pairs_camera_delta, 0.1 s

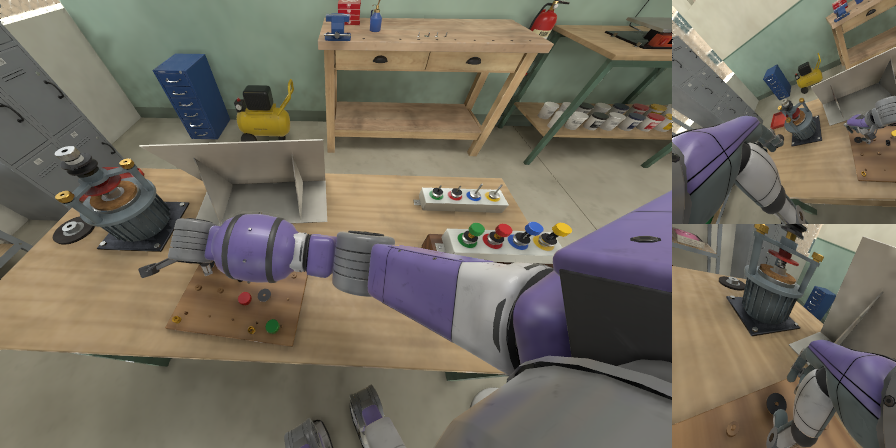R -339 93 577, -14 66 74, -54 -68 51, 26, tips 16 19 107, 17 75 107, 6 43 74, -10 40 66. L -455 76 114, 0 60 80, 41 73 -55, 96, tips 15 12 123, 21 -106 124, 4 -106 125, -12 -107 122. Base. Head -24 53. Camera 566, 0 -60 -80

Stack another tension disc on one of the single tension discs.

R: position x=-2 y=+5 z=+5 rotation rx=-0.1 ry=-0.1 rz=+0.4 grip=-1 thumb thumb_x=+0 thumb_y=+0 thumb_z=+0 middle middle_x=+0 middle_y=+0 middle_z=+0 ring ring_x=-1 ring_y=+0 ring_z=+0 | L: position x=+0 y=+0 z=+0 | base forward=+0 left=+0 turn_left=+0.0 | head pan=-0.1 tilt=+0.0
